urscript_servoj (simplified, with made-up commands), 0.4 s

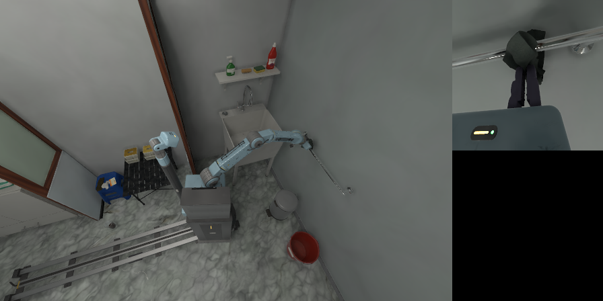R joints 63 52 -17 58 16 26 -16, 320 -764 1008, 21 -74 -64, 96 27 0, 5. Torso joints 464. Base. Camera -516 -94 2057, 60 -2 -80, -3 -100 0
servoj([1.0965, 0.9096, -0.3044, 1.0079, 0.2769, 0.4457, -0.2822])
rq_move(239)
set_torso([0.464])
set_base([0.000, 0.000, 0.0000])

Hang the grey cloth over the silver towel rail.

servoj([1.0975, 0.8633, -0.2568, 1.1734, 0.3184, 0.2999, -0.2825])
rq_move(255)
